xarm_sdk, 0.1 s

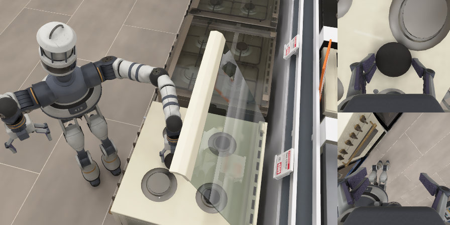R 345 -220 272, 0 0 -100, 0 -100 0, 120. L 566 281 31, 16 -9 -98, -48 -88 0, 90. Camera 1131 -53 1303, -51 28 -81, 49 87 -1
right.set_servo_cartesian([344.7, -220.1, 272.0, -180.0, 0.0, 0.0])
right.set_gripper_position(850)
left.set_servo_cartesian([566.4, 281.0, 31.5, -180.0, -10.3, -28.9])
left.set_gripper_position(636)

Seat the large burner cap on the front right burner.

right.set_servo_cartesian([344.5, -220.2, 272.0, -180.0, 0.0, 0.0])
left.set_servo_cartesian([579.7, 254.3, 51.8, -180.0, -11.2, -28.9])
left.set_gripper_position(568)
